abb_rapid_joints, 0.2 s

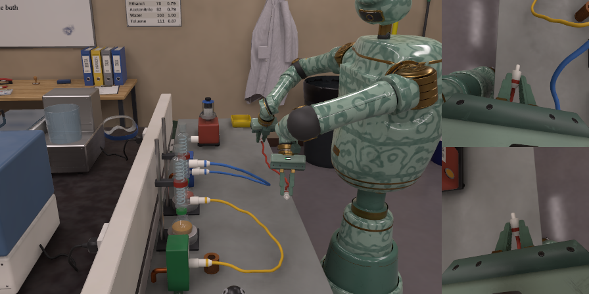R joints 59 66 -90 117 80 -114 -1, 347 -414 90, 6 -50 -87, -99 -13 0, 16. L joints 80 13 -112 107 112 -124 44, 336 115 101, 8 48 -87, 99 -16 0, 16. Torso joints 440. Base. Camera 603 1271 711, -4 -93 -36, -100 5 0
T_ROB_R: MoveAbsJ [58.8,66.2,-89.9,117.2,80.4,-113.5,-0.8], vmax, fine, tool0;
T_ROB_R: g_MoveTo 16.3;
T_ROB_L: MoveAbsJ [79.9,12.7,-112.2,106.5,112.5,-123.5,43.5], vmax, fine, tool0;
T_ROB_L: g_MoveTo 16.3;
Set_torso [440.1];
Set_base [0.0,0.0,0.0];

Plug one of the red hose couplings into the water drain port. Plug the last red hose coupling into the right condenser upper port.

T_ROB_R: MoveAbsJ [62.3,66.5,-88.7,121.7,82.2,-117.4,-6.8], vmax, fine, tool0;
T_ROB_R: g_MoveTo 0.3;
T_ROB_L: MoveAbsJ [86.2,12.7,-109.8,112.6,118.5,-128.0,40.5], vmax, fine, tool0;
T_ROB_L: g_MoveTo 0.3;
Set_base [-0.2,0.0,0.0];
